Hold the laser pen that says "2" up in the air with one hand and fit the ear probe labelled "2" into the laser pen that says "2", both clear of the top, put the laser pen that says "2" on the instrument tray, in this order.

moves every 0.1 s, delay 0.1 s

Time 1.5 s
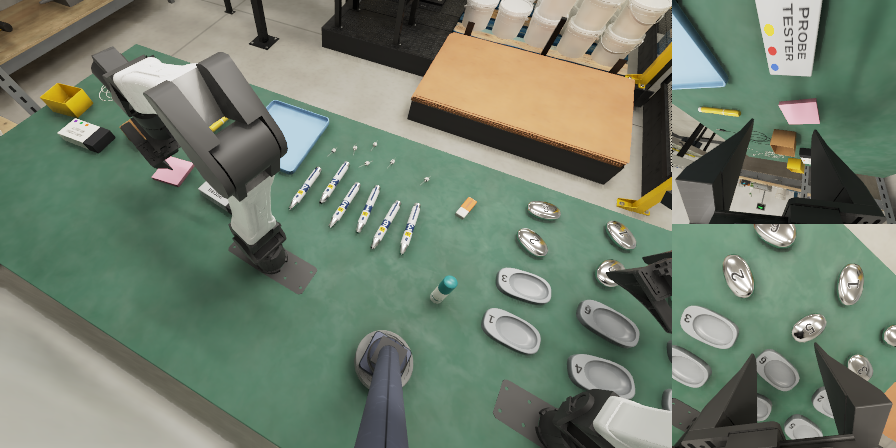C559 R635629307506596529593484534075 L417633375476587544427513433075

hold
L507501499499503500500
L517502498497507501500
L534502501495512501500
L553501504494517501500
L569501505493522501500
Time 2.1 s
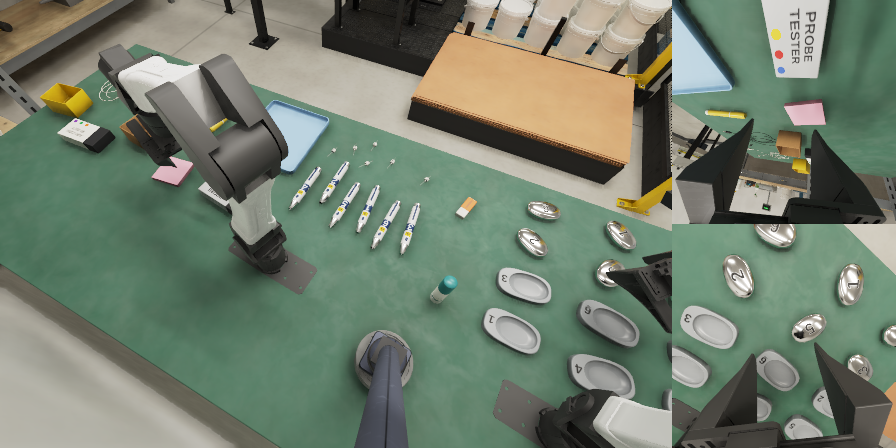C559 R635629307506596529593484534075 L423633378480587545421512440075

L579501505492525502500
L582501507492527502500
L582498511491527503500
L579498512491526504500
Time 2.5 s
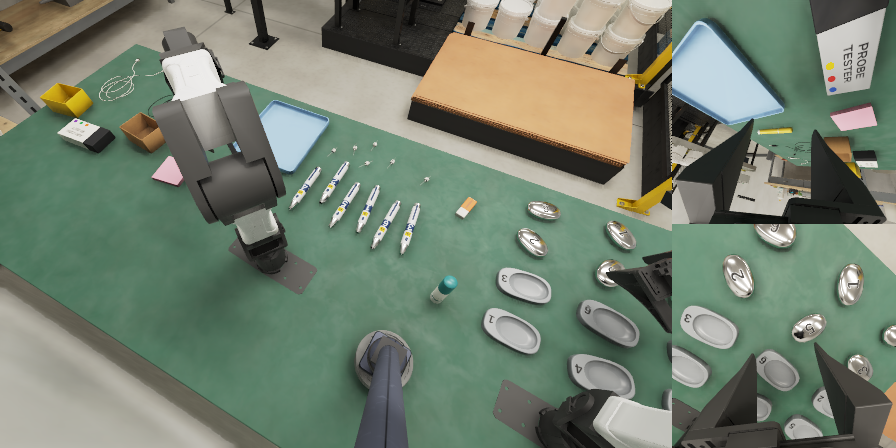C559 R635629307506596529593484534075 L448632384493588547405509469075

L578497512492525505500
L577496516493525506500
L577496519494525506500
L576498519494527507500
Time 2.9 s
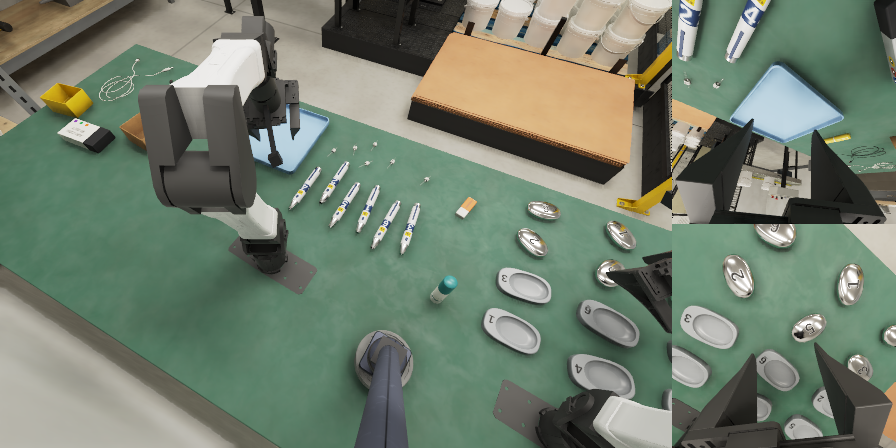C559 R635629307506596529593484534075 L474631389505591541400505501075

L575498518495529508497
L577499516495530507500
L579502514494530505484
L581508517496529503500
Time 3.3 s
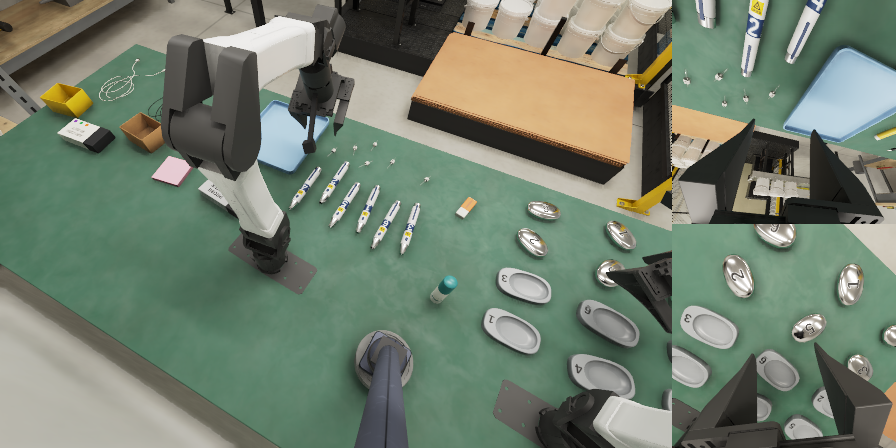C559 R635629307506596529593484534075 L499631395513593534405502532059

L583516523498526502487
L580524523499523501500
L575528521500520501496
L561526515499516501500
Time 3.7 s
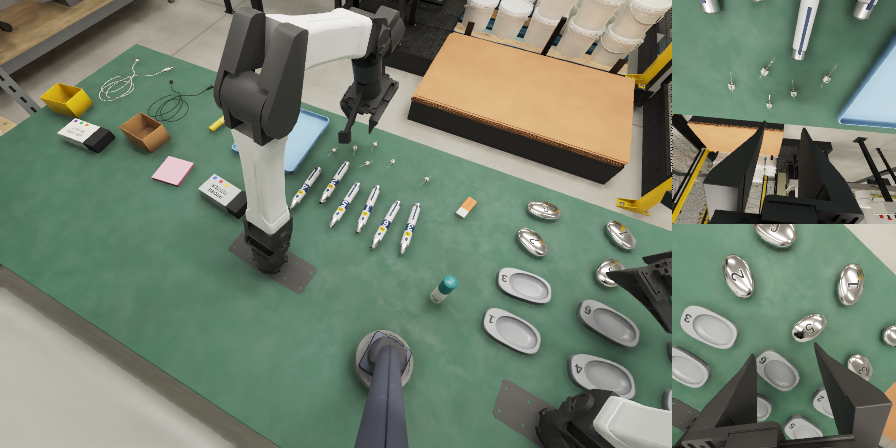C559 R635629307506596529593484534075 L522637400518595527415501553042

L544521508498512501500
L527513504498508501500
L515506502
L508503501
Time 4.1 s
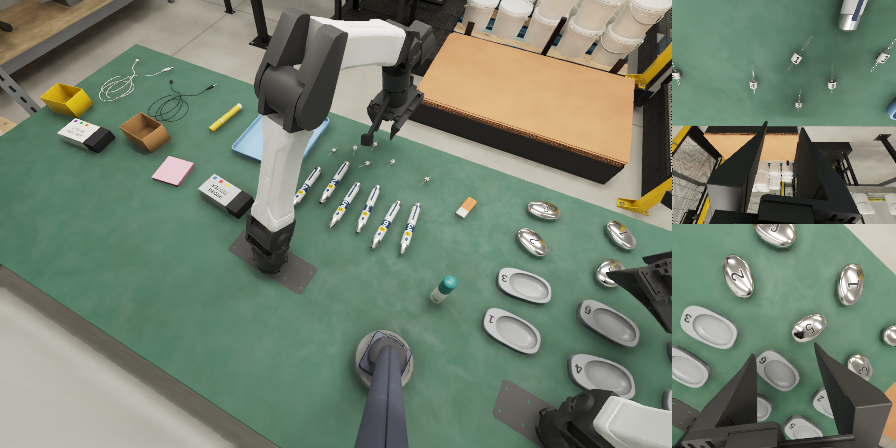C559 R635629307506596529593484534075 L532642402519595524420501560042

L506502501499503500500
L505502500
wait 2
L499504503496497500496
L493507506493491499490
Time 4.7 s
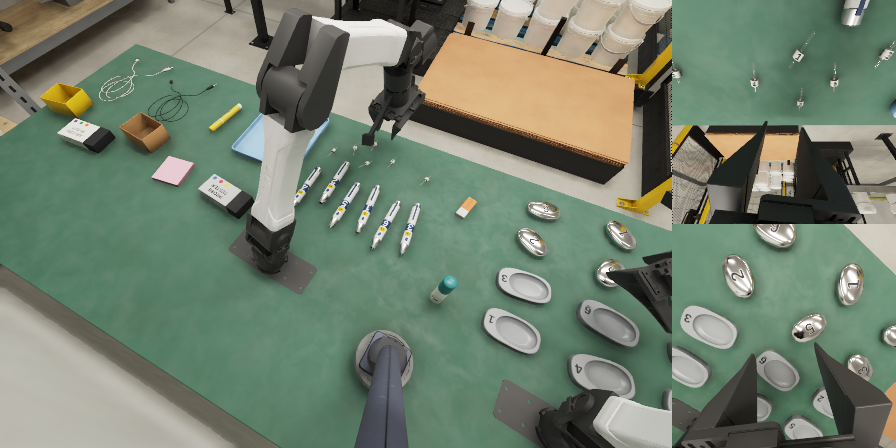C559 R635629307506596529593484534075 L533642402519595524420501560038

L487511509490486498500
L483517509487482498500
L483524507488483498500
L488530504490487497500
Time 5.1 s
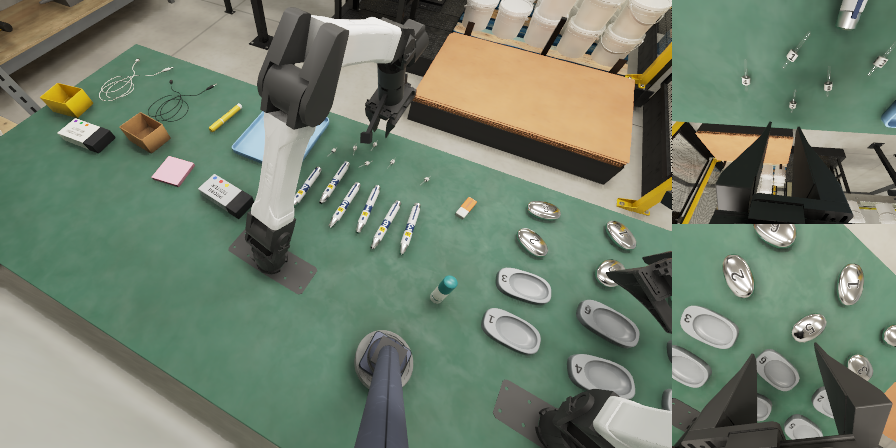C559 R635629307506596529593484534075 L528645406517597520413505550032

L496531499
L501530497495496497497
L503528496496498498497
L503522497497498498500
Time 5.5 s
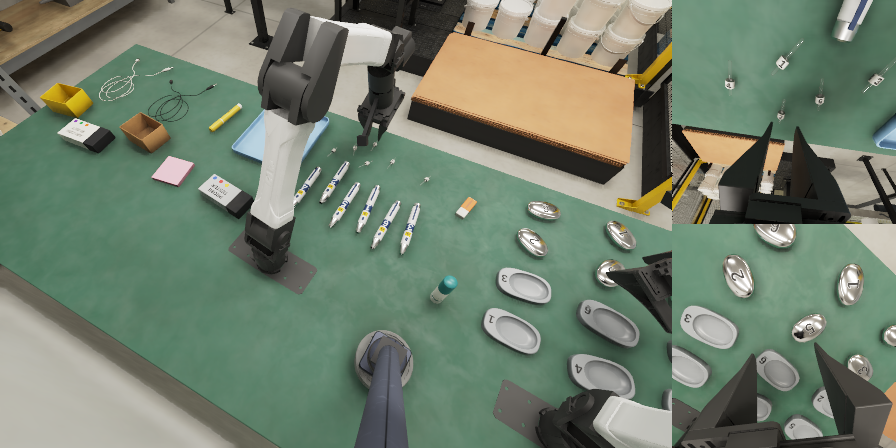C559 R635629307506596529593484534075 L526650406517597517411507545029

hold
hold
hold
hold
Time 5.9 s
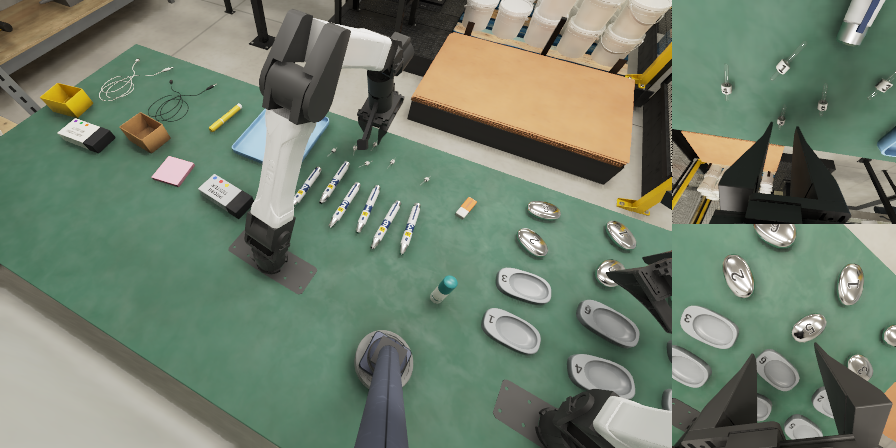C559 R635629307506596529593484534075 L526652406517597518411508544029

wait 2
L505503496500501497497
L508499495503503496500
L507508492501504497500
L505517491498503499500
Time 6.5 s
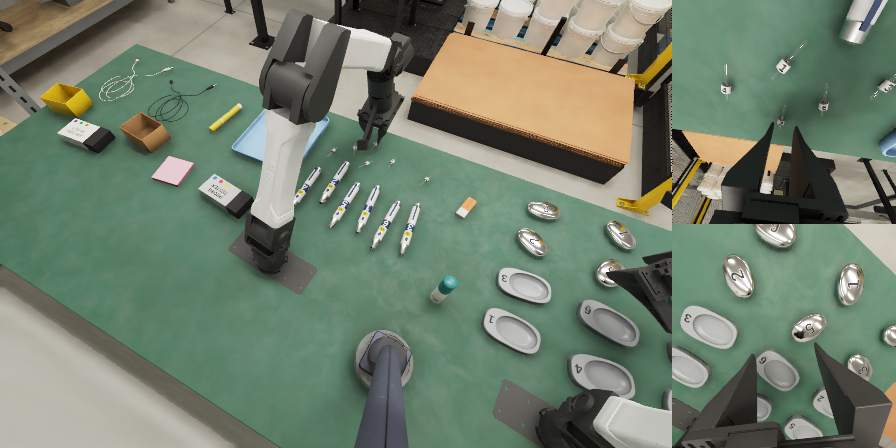C559 R635629307506596529593484534075 L526653406517597518411508545026

L506515493
hold
hold
hold
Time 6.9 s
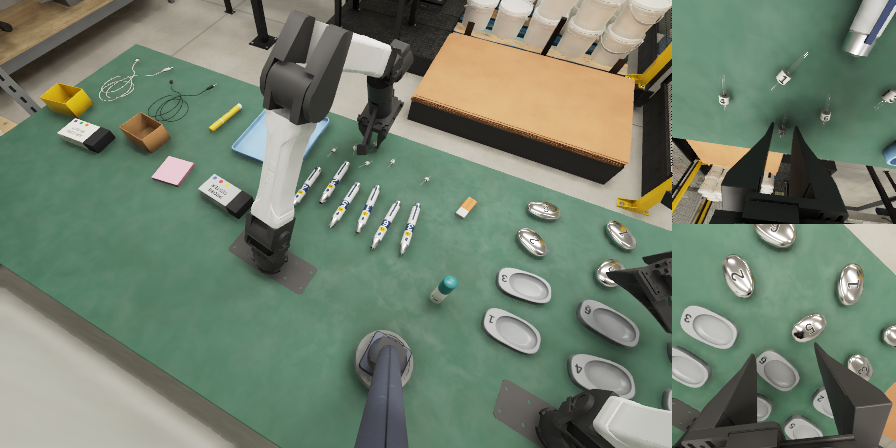C559 R635629307506596529593484534075 L527655405518597518411508546026

L504510495
L503510495498502499474
hold
hold
hold
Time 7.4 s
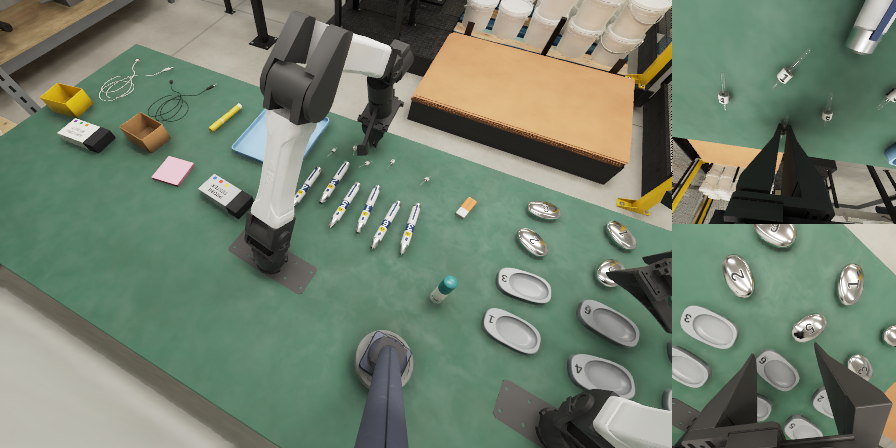C559 R635629307506596529593484534075 L527655405518597518411508546009

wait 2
R500499506500495497500 L504484497500502498500
R500498512500489494500 L505460498502502497500
R495499518499481491500 L509442492503499497500
R489499523499473489500 L516430483504497498500
R485499527498467487500 L529439463503495499500
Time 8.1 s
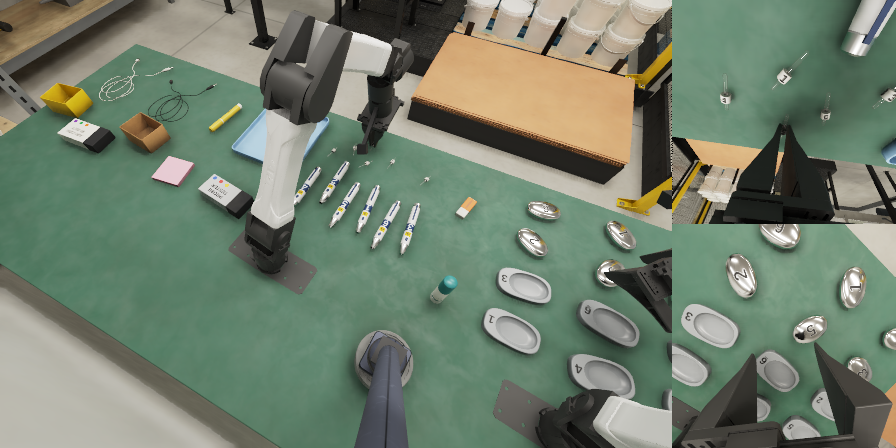C559 R633630308505596528589483542075 L527651404518597517412508546009

R483499529498464486500 L539461442500493502500
R482500529498462485500 L546489430496491506500
R482500529498460484500 L550508429494489508500
R481500527498460484500 L552513432495487508500
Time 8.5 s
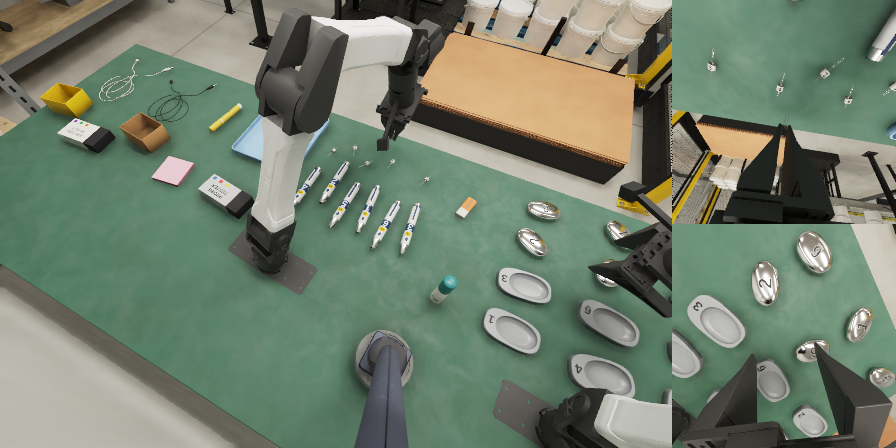C559 R625631316504596528570477568075 L541639390519596519412509546009

R480500525497459485500 L553515437497485507500
R478501522495459486500 L552517442499485507500
R476502519493459487500 L546518448500486506500
R476504517492459487500 L532528462501487504500
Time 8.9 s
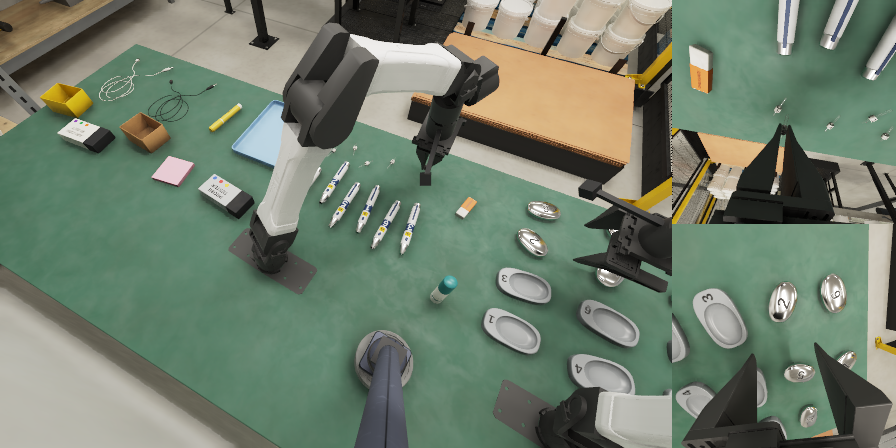C559 R617631323505596527537473589075 L558643369514598516409507541009

R475505515492459487500 L517540477
R476506515492459487500 L506543491
R477506515492460487500 L500543502
R479505515493461488500 L499538505
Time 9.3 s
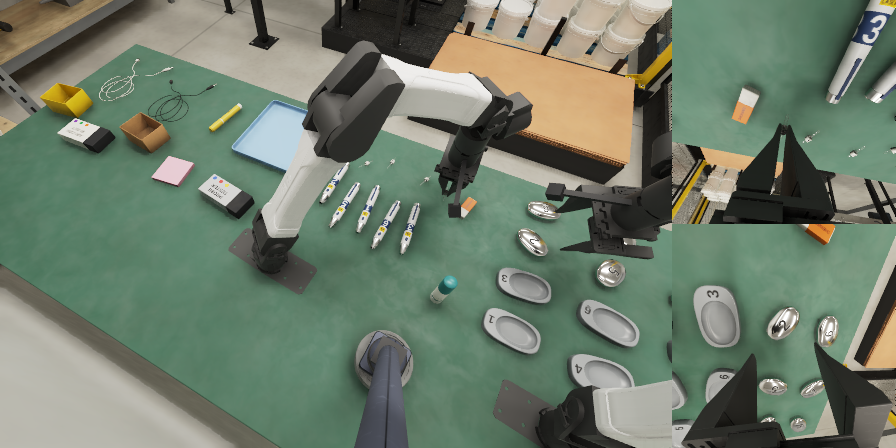C559 R609631329505597526499474597075 L564650360511598516406505535009

R481505514493463488500 L501530506
R485504509494469490500
R490504505494475491500 L501517505502497500516
R495504500
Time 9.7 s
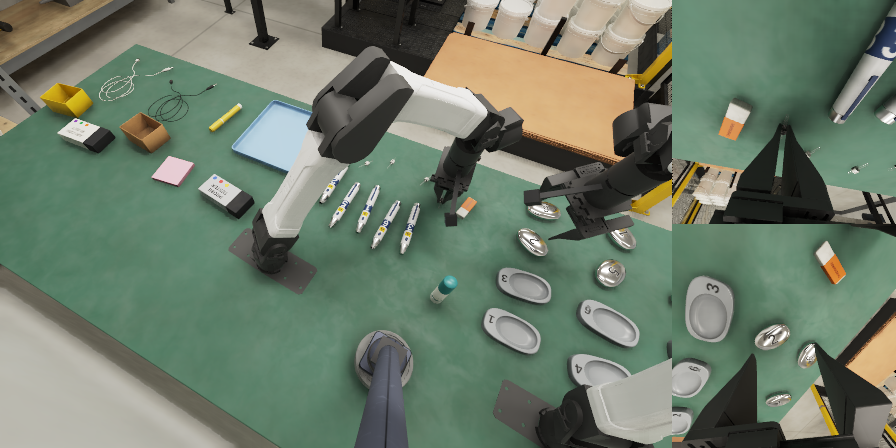C559 R602632335506597525467478592075 L564655360510598516406504533013

hold
hold
hold
hold
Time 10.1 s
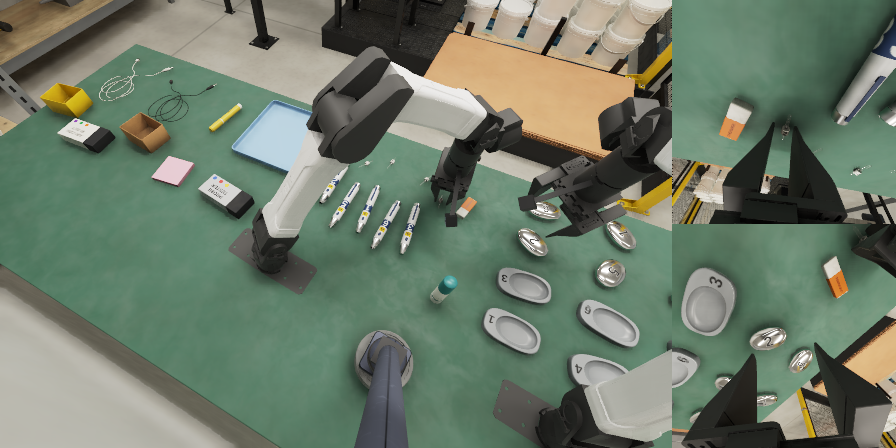C559 R601632335507597524458481589075 L565655360511598516406505533025

hold
R497503504498496498500 L498488504502498499500
R492505508498494497495 L497464503503498497500
R485507513498490496500 L491445504502500496500
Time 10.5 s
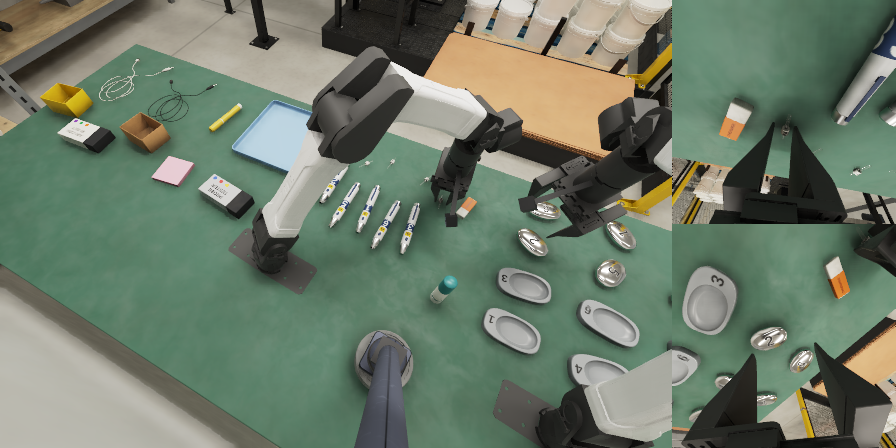C559 R601632336507597524456481588070 L565655360511598516406505533025

R479510516497485495494 L482432506501502495500
R472513519496481493500 L468435513502504493500
R468515522495477492494 L450452520502505493500
R464517524495475491500 L432474520501506496500
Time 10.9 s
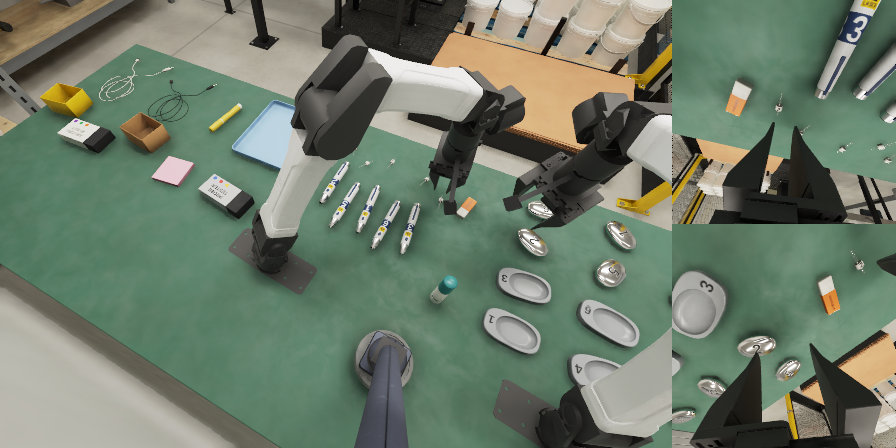C559 R592635341506597524443484581058 L559639364517597519406510533025

R463518525494474490494 L420495516500507500500
R463519524494473489500 L422504514500509500500
R463519524494473489495 L427502515501510497507
R464519522494472489500 L429501518502511495500
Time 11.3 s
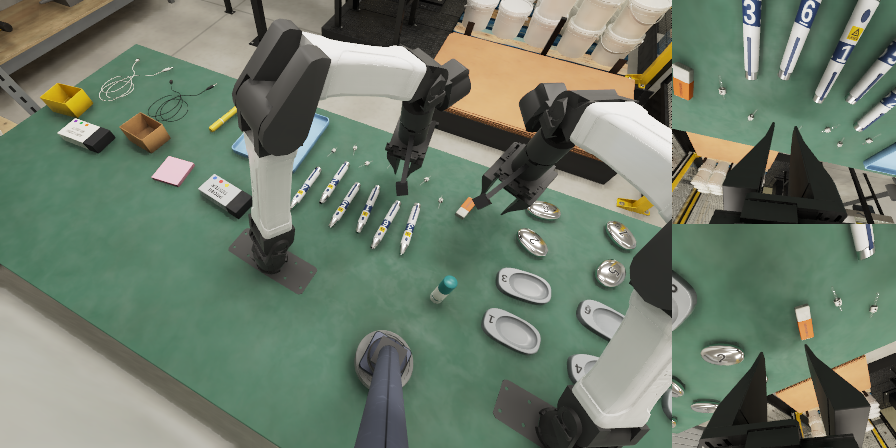C559 R580639350507597524425489565047 L533640368513598518406506534031

R466519520494473489496 L431502520504511494509
R470518517494475490500 L435507520504511494500
R475516512493478490500 L441511518504511495500
R483514507493483491500 L455510515503511495500
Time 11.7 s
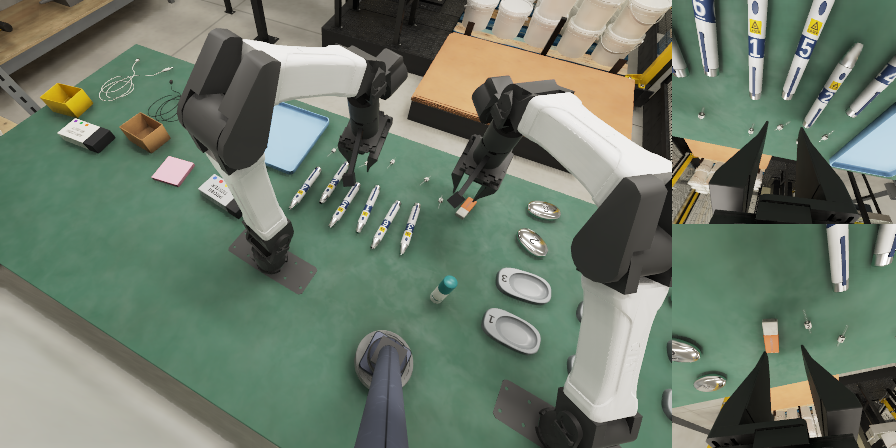C559 R568642358508596526411495546043 L510642374515597519407507536040

R490512502493487492500 L470507512503511495500
R497510497494491493500 L486503508
L497500505503509495503
L502499502
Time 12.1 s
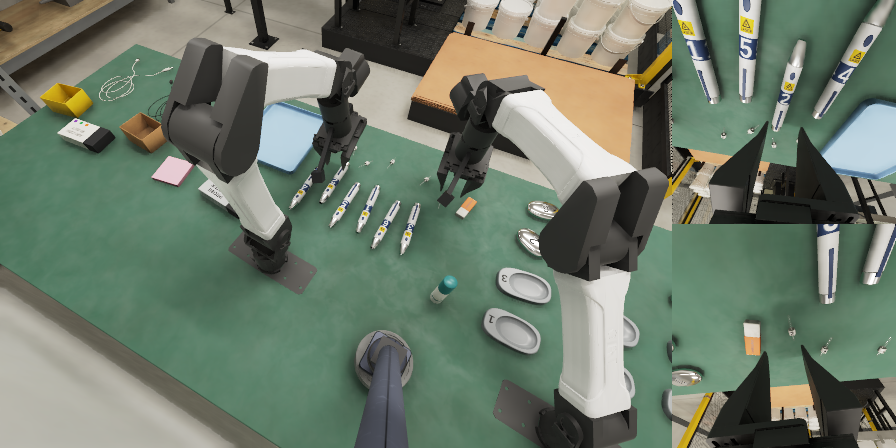C559 R564644360509597524407499537043 L502644377517597519409508541043

hold
R502507497
L502499500502502497500
hold
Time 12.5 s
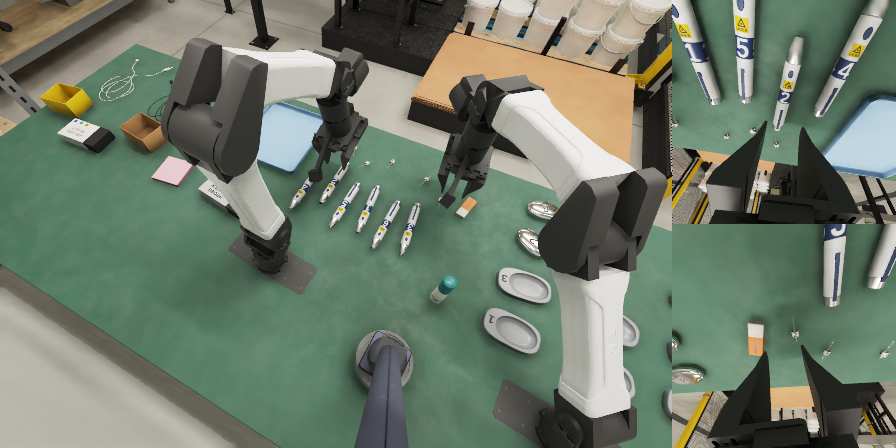C559 R565644360510597524407500536043 L502644377518596519410509544043

hold
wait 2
L503509497500500500496
L504519494499499502494
L504526493
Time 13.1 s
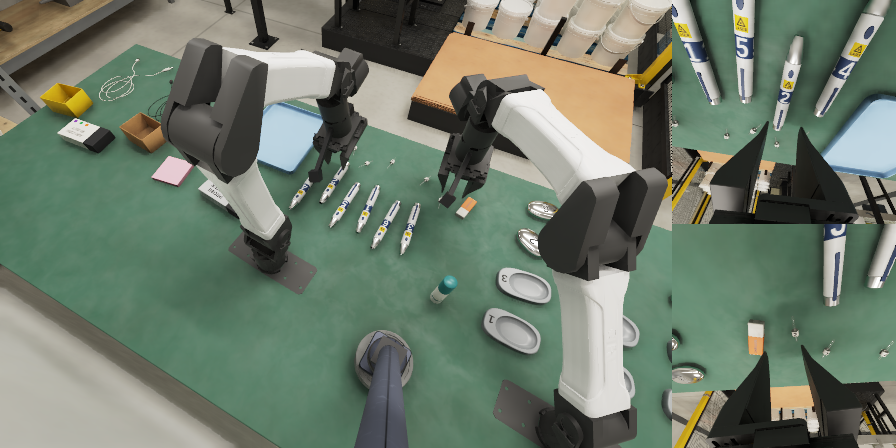C559 R565643360510597524407500536043 L502645377519596519411509544037

L503530494498499503500
L502531498
L501528501
L501525503
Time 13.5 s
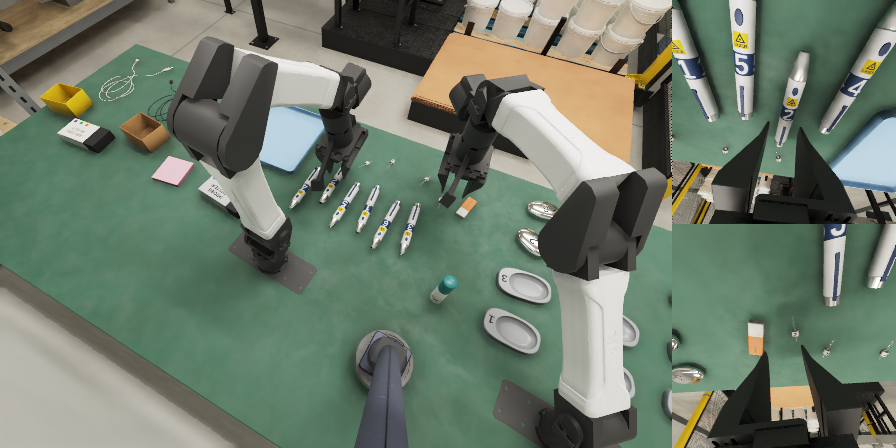C559 R565643360510597524407500536043 L503652375517597516411508544037

L500521503
L500517502
hold
hold
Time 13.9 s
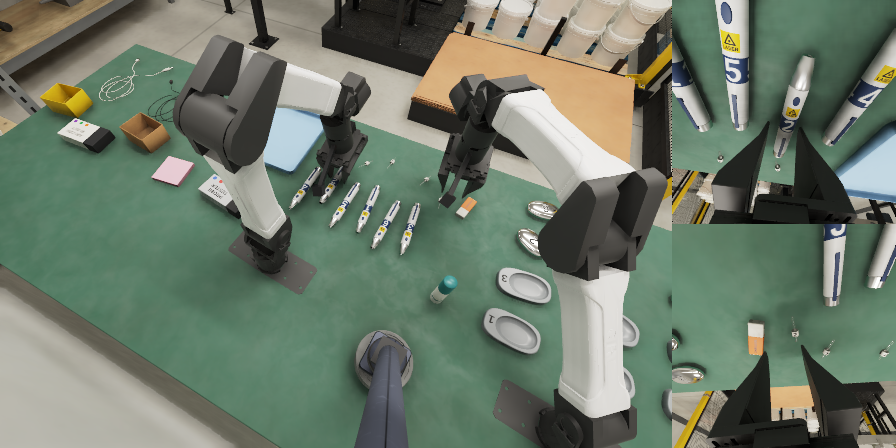C559 R565643360510597524407500536043 L503655375518597517411509544037

hold
hold
L498508499500499502463
hold
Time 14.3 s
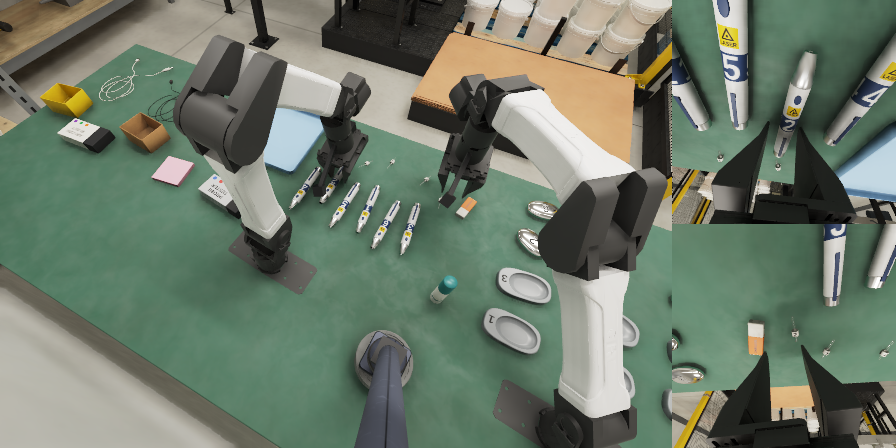C559 R565643360510597524407500536043 L504655376518597518411509544035

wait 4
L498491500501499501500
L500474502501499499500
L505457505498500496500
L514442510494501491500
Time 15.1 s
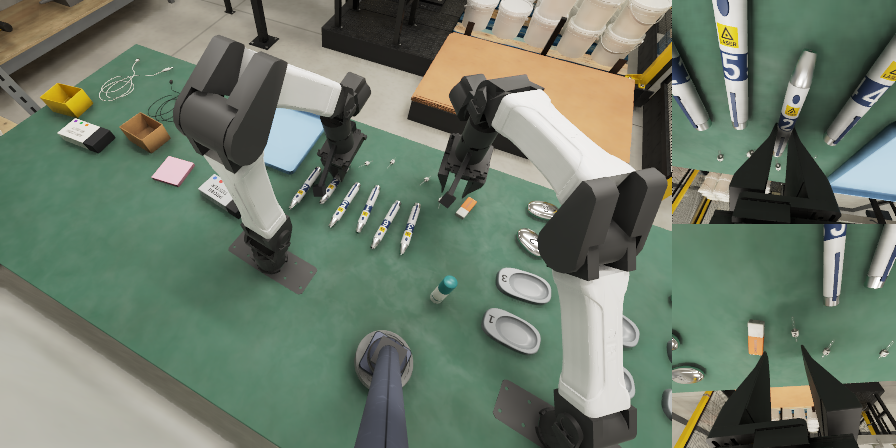C559 R565643360510597524407500536043 L503654375518597517411509544017

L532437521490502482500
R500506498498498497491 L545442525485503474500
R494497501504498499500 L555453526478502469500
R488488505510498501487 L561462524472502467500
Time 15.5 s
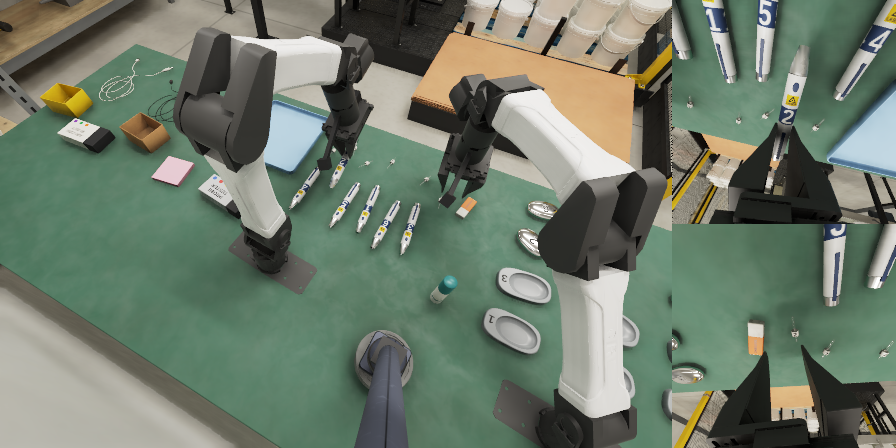C559 R565643360510597524407500536043 L512636386532593516413523543018

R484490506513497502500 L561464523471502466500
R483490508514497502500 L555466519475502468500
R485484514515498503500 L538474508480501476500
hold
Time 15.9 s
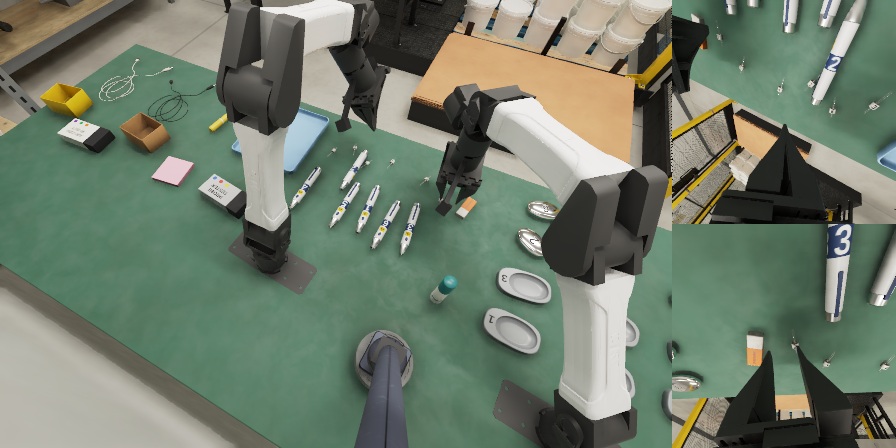C559 R562646358509596526406500534030 L528627397558582498425554538000

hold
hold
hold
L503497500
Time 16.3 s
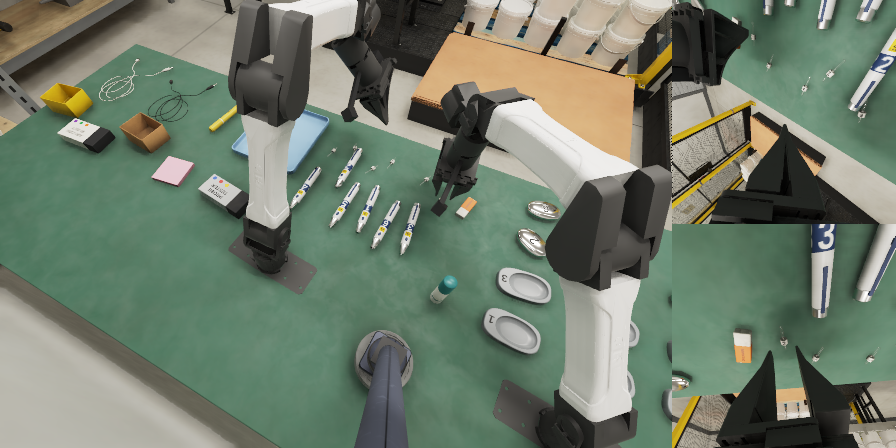C559 R560645360507595531406496533030 L531625395564576491430563535000

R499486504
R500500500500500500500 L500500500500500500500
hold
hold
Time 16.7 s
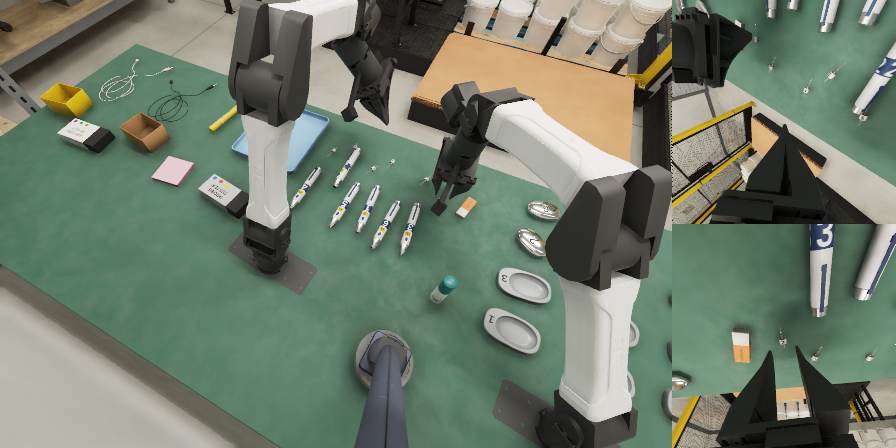C559 R560645361507595531406496533030 L531624395565576491431563535000

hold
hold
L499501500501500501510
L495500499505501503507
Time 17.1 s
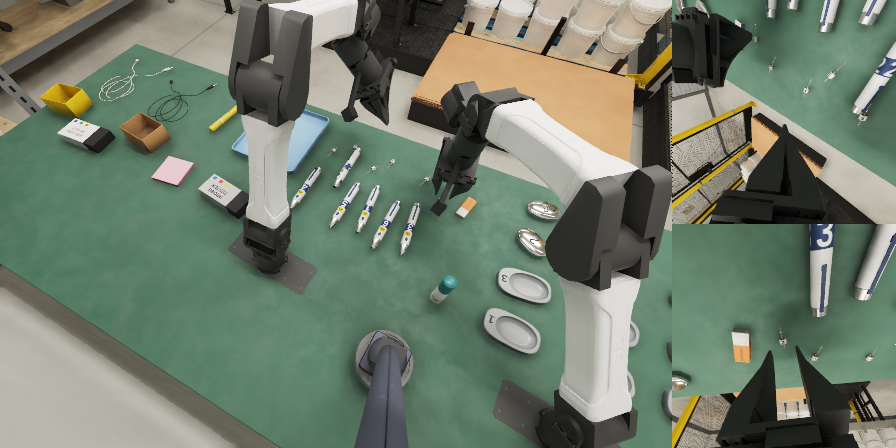C559 R560646361507595531406496533030 L531624395564576491431563535000

L490502496510501506513
L480510493514501512500
L470518489518500519517
L464525488520498525500
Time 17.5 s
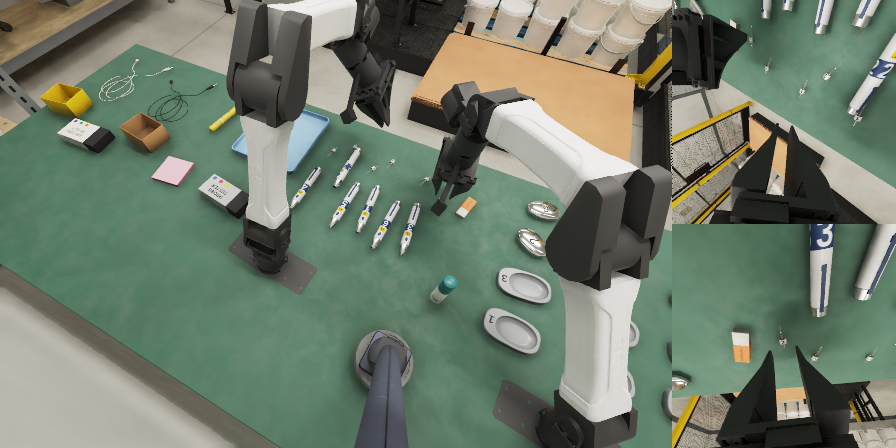C559 R560646361507595531406496533030 L529627393560579493428558537025

L459533490521495529511
L455537492521494531500
L454536496521494530504
L461528501519494525500
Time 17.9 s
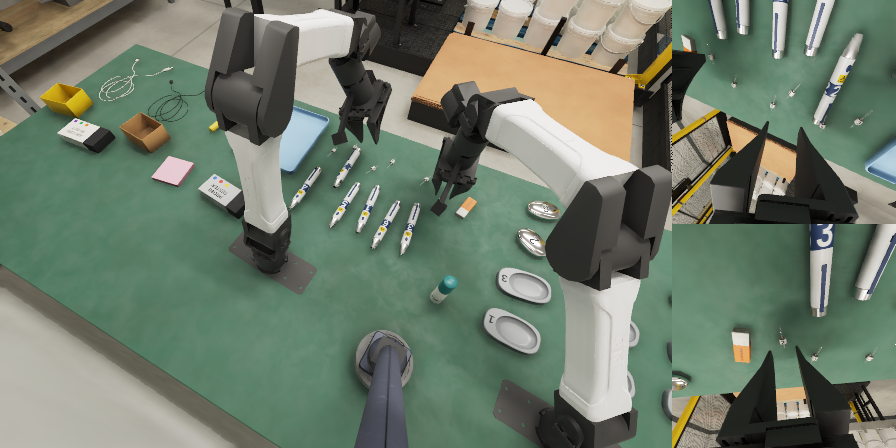C559 R560646361507595531406496533030 L518636385539592504416534542043

L470519505517495519500
L481509509514496513500
hold
L495499509509497504500
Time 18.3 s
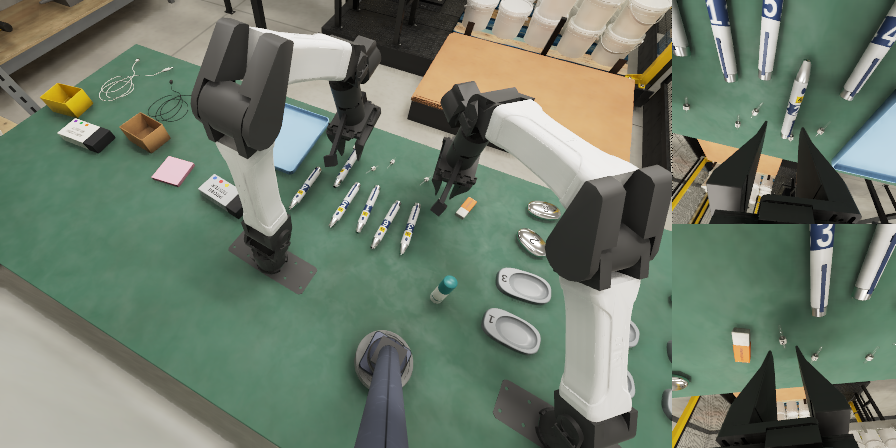C559 R560646361507595531406496533030 L510643384521597515411513543043

hold
hold
L499497502
hold
